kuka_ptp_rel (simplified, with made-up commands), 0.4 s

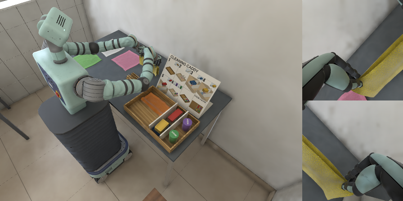R joints 64 22 -42 65 53 -84 69, 653 -91 936, 0 0 -100, 100 0 0, 3, tips 13 22 104, 18 37 104, 4 36 104. L joints 63 19 -37 64 49 -87 67, 653 84 937, 0 0 -100, -100 0 0, 3, tips 13 -26 105, 18 -41 105, 3 -42 106. Torso joints 288. Base. Camera -145 -848 1858, 43 45 -78, 72 -69 0

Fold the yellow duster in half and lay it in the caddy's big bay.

R: PTP_REL {A1 0.49, A2 0.31, A3 0.64, A4 0.94, A5 0.96, A6 -1.74, A7 0.44}
R: GRIP(0.0)
L: PTP_REL {A1 0.42, A2 0.26, A3 0.68, A4 1.04, A5 0.92, A6 -1.87, A7 0.47}
L: GRIP(0.0)
